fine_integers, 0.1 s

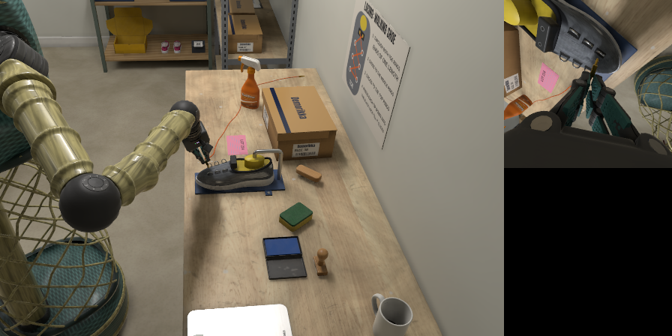R 500 -434 117, 37 18 -91, -90 31 -31, 6. Base. Camera -181 -1414 1032, 53 57 -63, 75 -66 4
49965,-43435,11716,-16299,21793,-1123,600,0,0,0

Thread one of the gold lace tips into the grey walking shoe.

50175,-43300,10675,-16203,21864,-1140,0,-4,0,-3
